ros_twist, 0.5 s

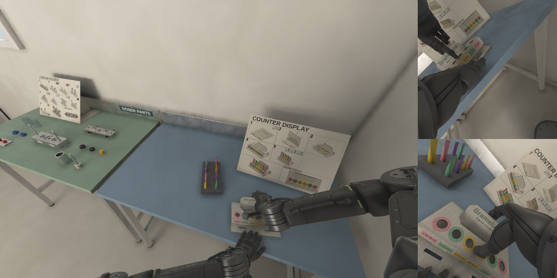R 406 -275 56, 6 -2 -100, 94 -33 6, 67, tips 12 2 104, 20 83 104, 6 80 105, -8 33 55, -18 33 50. L 261 -193 -8, -9 -8 -99, -67 74 0, 25, tips 46 -87 62, 23 -121 81, 4 -130 85, -15 -121 81, -33 -103 71. Base. Camera 134 -19 691, 74 -17 -65, -22 -98 0

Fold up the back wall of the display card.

right_twist: {linear: {x: -0.024, y: 0.010, z: 0.002}, angular: {x: -0.01, y: -0.05, z: 0.00}}
right_gripper: {position: 0.060}
right_thumb: {thumb_x: 0.001, thumb_y: -0.001, thumb_z: 0.002}
right_index: {index_x: 0.000, index_y: -0.007, index_z: 0.002}
right_middle: {middle_x: -0.001, middle_y: -0.004, middle_z: 0.000}
right_ring: {ring_x: 0.000, ring_y: 0.000, ring_z: 0.000}
right_little: {little_x: 0.000, little_y: 0.000, little_z: 0.000}
left_twist: {linear: {x: 0.000, y: 0.000, z: 0.000}, angular: {x: 0.00, y: 0.00, z: 0.00}}
left_gripper: {position: 0.010}
left_thumb: {thumb_x: 0.000, thumb_y: 0.000, thumb_z: 0.000}
left_index: {index_x: 0.000, index_y: 0.000, index_z: 0.000}
left_middle: {middle_x: 0.002, middle_y: 0.003, middle_z: 0.001}
left_ring: {ring_x: 0.000, ring_y: 0.000, ring_z: 0.004}
left_little: {little_x: 0.000, little_y: 0.000, little_z: 0.000}
cmd_vel: {linear: {x: 0.000, y: 0.000}, angular: {z: 0.000}}
